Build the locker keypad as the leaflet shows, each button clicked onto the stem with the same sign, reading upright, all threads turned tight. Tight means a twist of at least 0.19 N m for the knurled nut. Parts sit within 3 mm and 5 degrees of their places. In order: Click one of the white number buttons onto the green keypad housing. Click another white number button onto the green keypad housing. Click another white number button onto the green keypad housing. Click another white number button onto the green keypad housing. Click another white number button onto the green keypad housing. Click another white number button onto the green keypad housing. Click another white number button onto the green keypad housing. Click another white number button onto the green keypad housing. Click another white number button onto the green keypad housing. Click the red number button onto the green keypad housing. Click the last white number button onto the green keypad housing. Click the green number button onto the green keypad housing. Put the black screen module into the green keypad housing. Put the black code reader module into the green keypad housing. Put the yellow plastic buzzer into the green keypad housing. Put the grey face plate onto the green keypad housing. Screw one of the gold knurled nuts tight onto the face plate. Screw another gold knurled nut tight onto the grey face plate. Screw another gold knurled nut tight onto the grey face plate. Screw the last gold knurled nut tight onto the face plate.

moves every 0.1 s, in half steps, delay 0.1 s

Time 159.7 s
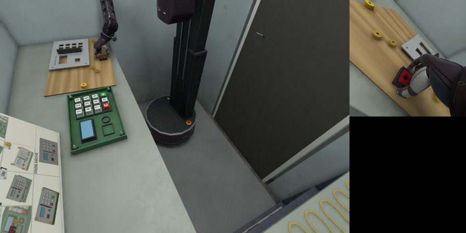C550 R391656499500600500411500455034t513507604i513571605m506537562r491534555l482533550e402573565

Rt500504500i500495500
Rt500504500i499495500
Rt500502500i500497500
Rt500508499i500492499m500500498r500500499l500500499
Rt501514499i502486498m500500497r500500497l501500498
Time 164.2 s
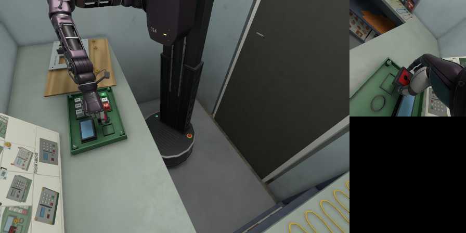C550 R434637358500600500540500409030t512510604i513567605m506538552r492536547l482535543e401553427

hold
hold
hold
hold
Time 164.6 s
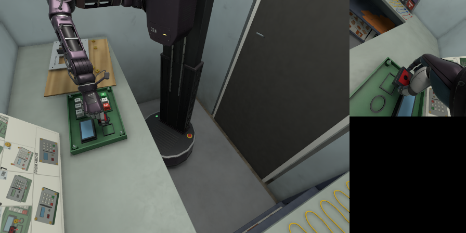C550 R434637358500600500540500409030t512510604i513567605m506538552r492536547l482535543e401553427

hold
hold
R508526500e496536501
R511552501
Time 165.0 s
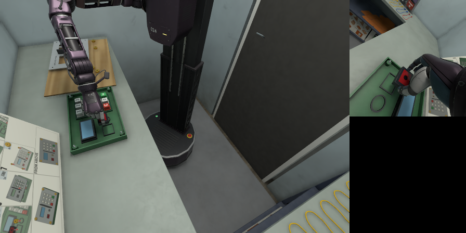C550 R434638358500600500541500409030t512510604i513567605m506538552r492536547l482535543e401555427

R509568502e495584505
R504562501e500566506
R502546501e501550504
R504522499e504520499
